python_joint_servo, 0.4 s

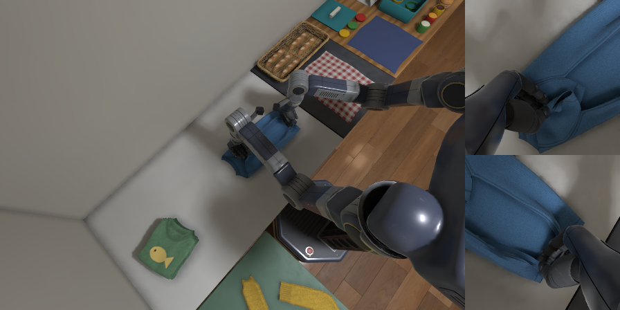R joints 20 34 -57 79 30 -100 43, 412 -74 24, -64 6 -77, 76 -7 -64, 0, tips 12 49 119, 17 58 125, 4 57 125, -12 51 122, -28 53 109. L joints -11 31 6 70 -3 -104 0, 461 146 29, -64 5 -77, -77 6 64, 0, tips 16 -47 120, 22 -59 126, 3 -54 124, -13 -50 122, -28 -51 109. Torso joints 652. Base. Camera 247 420 930, 27 -23 -94, -72 -69 -4
right.servo_j([0.341, 0.588, -0.995, 1.386, 0.525, -1.749, 0.747])
right.gripper.move(0.000)
right.move_thumb(0.012, 0.049, 0.119)
right.move_index(0.017, 0.058, 0.125)
right.move_middle(0.004, 0.057, 0.125)
right.move_ring(-0.012, 0.051, 0.122)
right.move_little(-0.028, 0.053, 0.109)
left.servo_j([-0.193, 0.543, 0.110, 1.224, -0.057, -1.809, 0.005])
left.gripper.move(0.000)
left.move_thumb(0.016, -0.047, 0.120)
left.move_index(0.022, -0.059, 0.126)
left.move_middle(0.003, -0.054, 0.124)
left.move_ring(-0.013, -0.050, 0.122)
left.move_little(-0.028, -0.051, 0.109)
torso.move(0.652)
base.move(0.000, 0.000, 0.000)

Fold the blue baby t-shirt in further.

right.servo_j([0.320, 0.615, -0.979, 1.348, 0.555, -1.759, 0.735])
right.move_thumb(0.019, 0.072, 0.106)
right.move_index(0.020, 0.037, 0.116)
right.move_middle(0.005, 0.047, 0.120)
left.servo_j([-0.188, 0.582, 0.109, 1.168, -0.059, -1.819, 0.004])
left.move_thumb(0.020, -0.073, 0.105)
left.move_index(0.019, -0.035, 0.116)
left.move_middle(0.004, -0.045, 0.120)
